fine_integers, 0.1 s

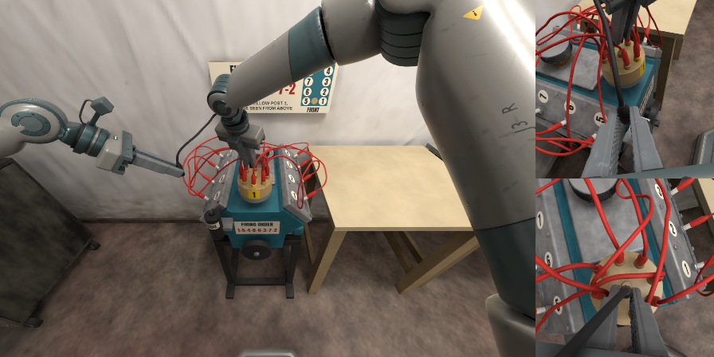R 649 61 210, 34 -12 -93, -40 -92 -2, 14. L 544 260 258, 36 -61 -71, -86 -50 -1, 14. Base. Head 0 40. Camera 135 4 572, 77 0 -64, 0 -100 0
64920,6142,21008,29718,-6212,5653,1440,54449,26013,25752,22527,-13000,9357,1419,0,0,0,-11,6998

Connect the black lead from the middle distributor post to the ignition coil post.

65740,5560,20410,29492,-6352,5931,0,54630,25986,25655,22519,-12996,9356,0,-3,3,0,-4,6987
